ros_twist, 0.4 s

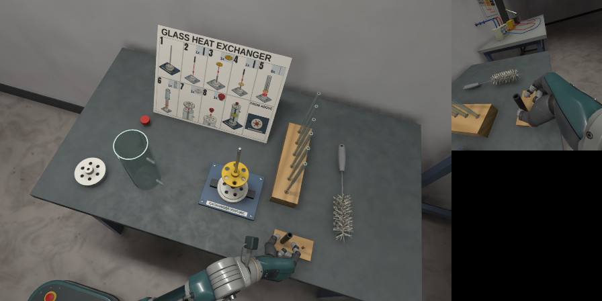R 489 -684 87, 77 -14 -62, -18 -98 1, 18, tips 15 24 124, 15 70 126, 7 43 74, -10 40 66, -21 39 60. Base. Camera 289 -538 918, 45 9 -89, 28 -96 4

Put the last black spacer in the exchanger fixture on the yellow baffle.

twist: {linear: {x: 0.026, y: -0.006, z: -0.005}, angular: {x: 0.00, y: 0.00, z: 0.00}}
gripper: {position: 0.018}
thumb: {thumb_x: 0.000, thumb_y: 0.000, thumb_z: 0.000}
index: {index_x: 0.000, index_y: 0.000, index_z: 0.000}
middle: {middle_x: 0.000, middle_y: 0.000, middle_z: 0.000}
ring: {ring_x: 0.000, ring_y: 0.000, ring_z: 0.000}
little: {little_x: 0.000, little_y: 0.000, little_z: 0.000}
cmd_vel: {linear: {x: 0.000, y: 0.000}, angular: {z: 0.000}}
